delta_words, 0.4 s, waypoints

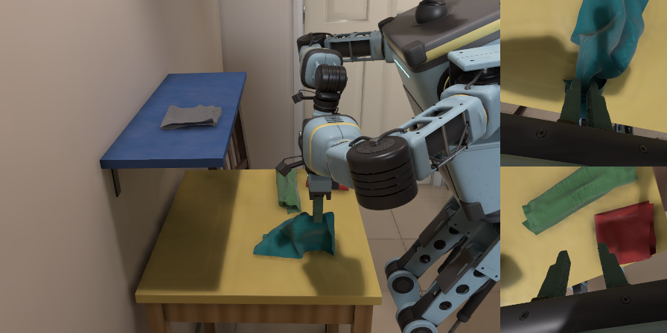R 166 572 1277, -15 99 0, 29 4 96, 37. L 131 613 983, -1 100 0, 6 1 100, 9. Base. Camera 715, -2 44 90, 100 5 0

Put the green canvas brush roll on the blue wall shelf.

R right 0 L right 35 down 42 near 1 tipaway 0 close 2 B500500500
